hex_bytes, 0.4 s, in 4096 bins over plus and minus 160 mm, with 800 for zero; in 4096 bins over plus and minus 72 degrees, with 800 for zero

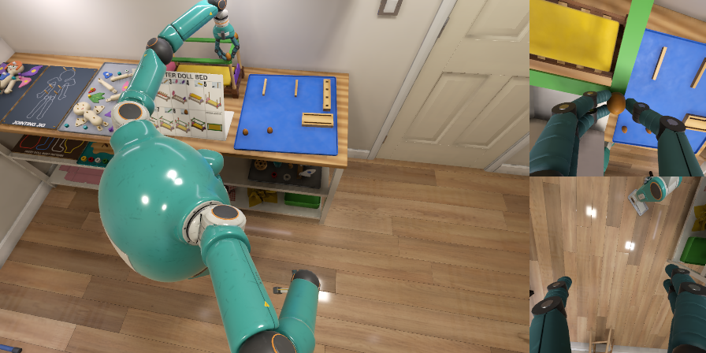R 61 960 113, 0 100 1, -3 -1 100, 126, tips 0 -75 146, 12 74 147, -12 74 147. L -209 775 1107, 1 100 0, 100 -1 4, 18, tips 0 18 145, 12 -17 146, -12 -17 146. Base. Camera 1024, -5 86 51, 100 5 0

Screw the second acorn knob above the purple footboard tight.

8008008008008008000008008008008008008008008008007DC7FC8047FF804D53FB5800800800800800800800800800800800800
